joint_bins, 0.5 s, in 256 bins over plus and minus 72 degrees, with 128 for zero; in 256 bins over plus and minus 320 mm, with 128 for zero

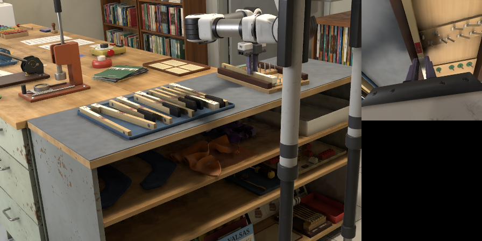R joints -18 87 92 98 93 89 106, 685 -271 63, -1 0 -100, -11 -99 0, 16. Torso joints 639. Camera -722 1136 573, 76 -56 -34, -61 -79 -5

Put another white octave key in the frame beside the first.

119 133 123 132 122 132 132 47 128
